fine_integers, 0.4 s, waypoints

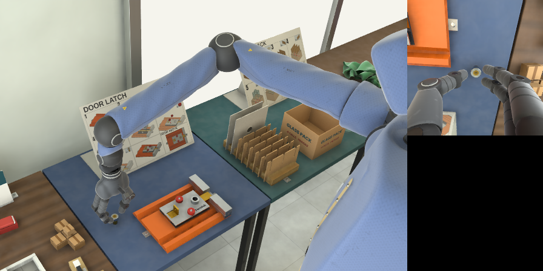R 808 74 55, 0 -1 -100, 33 94 -1, 30, tips 0 -27 177, 15 26 178, -15 25 178. Base. Camera 73 861 1283, 37 -68 -64, -85 -52 7
80850,7402,5499,5255,30933,-118,3028,0,-2735,17654,1517,2564,17828,-1517,2521,17798,0,0,0

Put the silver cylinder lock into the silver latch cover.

80634,7367,4272,5254,30931,-110,3040,0,-2745,17652,1517,2572,17822,-1517,2530,17792,-2,-3,2
